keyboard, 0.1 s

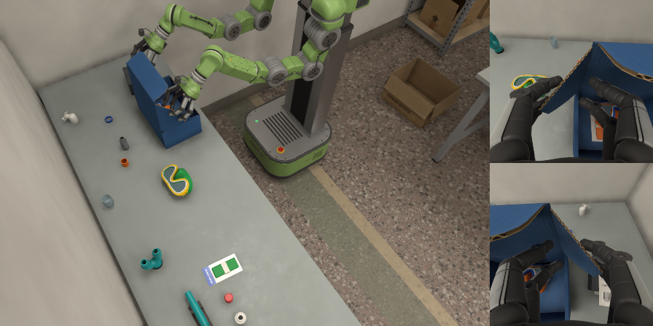R -432 1145 1229, -66 64 -40, -52 0 85, 37, tips 18 -33 146, 18 20 147, -18 38 147, -18 -21 147. L -267 1144 973, -64 64 -44, -57 0 82, 37, tips 18 32 146, 18 -21 147, -18 -39 147, -18 21 146. Base. Camera 1378, 1 84 54, 100 -1 0

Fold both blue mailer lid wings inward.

R> d4 s2 e1 x5 index 0 -1 0 middle 0 1 -1 ring 0 1 0 L> w4 x4 index 0 2 0 middle 0 -1 0 ring 0 -1 0
